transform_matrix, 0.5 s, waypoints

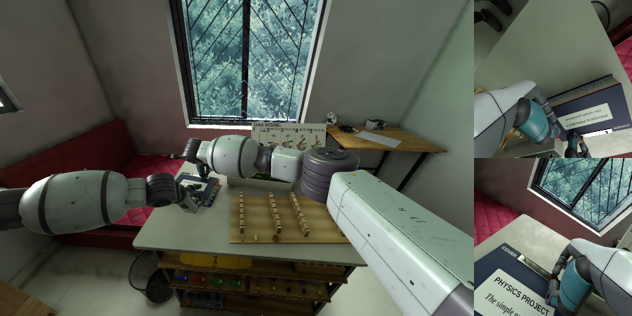R 887 155 53, 0 0 -100, 98 -20 0, 3, tips 25 42 133, 26 75 135, 9 56 79. L 764 167 76, 94 -25 -25, 30 19 94, 0, tips 22 -43 153, 24 -73 155, 9 -54 93. Base. Head 0 32. Camera 241 -1 573, 85 0 -53, 0 -100 0
right matrix: 0.201 0.980 0.003 0.887 0.980 -0.201 -0.003 0.155 -0.003 0.003 -1.000 0.053; gripper: 0.003; thumb: 0.025 0.042 0.133; index: 0.026 0.075 0.135; middle: 0.009 0.056 0.079
left matrix: 0.184 0.299 0.936 0.764 0.951 0.187 -0.247 0.167 -0.249 0.936 -0.250 0.076; gripper: 0.000; thumb: 0.022 -0.043 0.153; index: 0.024 -0.073 0.155; middle: 0.009 -0.054 0.093
base: 0.000 0.000 0.000
head: -0.001 0.559

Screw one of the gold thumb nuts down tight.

right matrix: 0.422 0.907 0.002 0.888 0.907 -0.422 -0.002 0.155 -0.001 0.003 -1.000 0.052; gripper: 0.000; thumb: 0.027 0.057 0.126; index: 0.029 0.060 0.126; middle: 0.009 0.055 0.079
left matrix: 0.182 0.299 0.937 0.764 0.951 0.187 -0.245 0.168 -0.248 0.936 -0.251 0.069; gripper: 0.007; index: 0.022 -0.088 0.157; middle: 0.008 -0.054 0.093
head: -0.002 0.562
